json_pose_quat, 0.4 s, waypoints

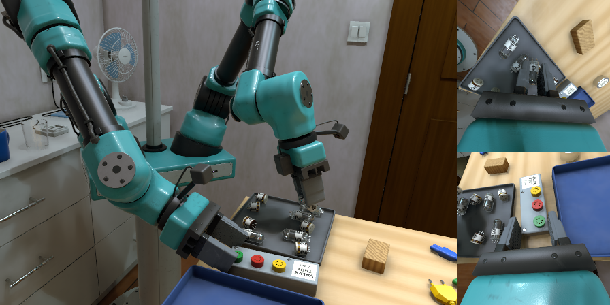R 745 -88 923, 64 65 -41, 72 -70 0, 49. L 695 104 959, 26 23 -94, 95 -21 21, 18. Camera 1161 -317 1253, -84 43 -34, 45 89 4
{"right": {"position": [0.745, -0.088, 0.923], "rotation": [0.209, -0.773, -0.327, -0.502], "gripper": 0.049}, "left": {"position": [0.695, 0.104, 0.959], "rotation": [0.005, -0.759, -0.628, -0.173], "gripper": 0.018}}

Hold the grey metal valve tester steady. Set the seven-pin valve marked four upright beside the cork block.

{"right": {"gripper": 0.039}, "left": {"position": [0.718, 0.135, 0.956], "rotation": [-0.121, -0.631, -0.765, -0.032], "gripper": 0.000}}
